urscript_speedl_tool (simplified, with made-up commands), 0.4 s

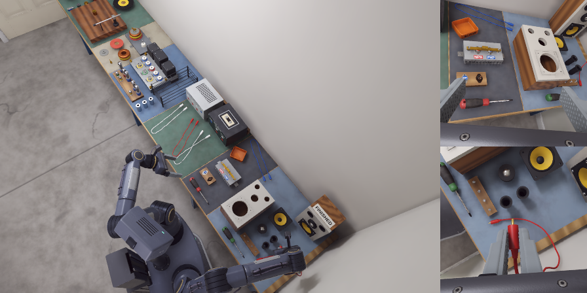R 348 1431 186, 0 95 31, 98 -6 19, 12. L -161 1391 576, 79 61 8, 33 -31 -89, 110. Base. Camera 1779, 4 89 45, 100 -4 0

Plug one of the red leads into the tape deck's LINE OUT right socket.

right: speedl(in_tool([0.040, 0.016, -0.114, -0.22, 0.16, 0.65]), a=5)
right: rq_move(255)
left: speedl(in_tool([0.000, 0.000, 0.000, 0.00, 0.00, 0.00]), a=5)
left: rq_move(0)
set_base([0.000, 0.000, 0.000])
